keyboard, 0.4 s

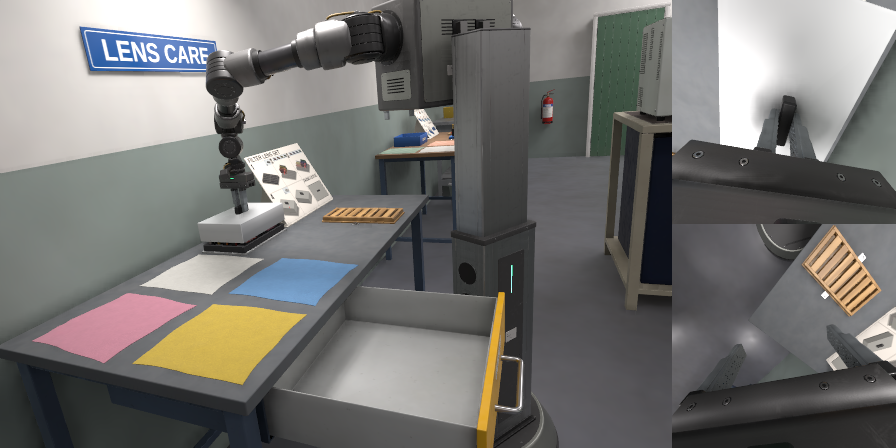R 236 91 1742, 0 100 0, -86 1 -52, 110. L -355 329 1446, 0 100 0, -92 0 39, 16. Base. Camera 1288, -3 28 96, 99 10 0

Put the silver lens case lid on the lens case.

L> f10 s1 x16
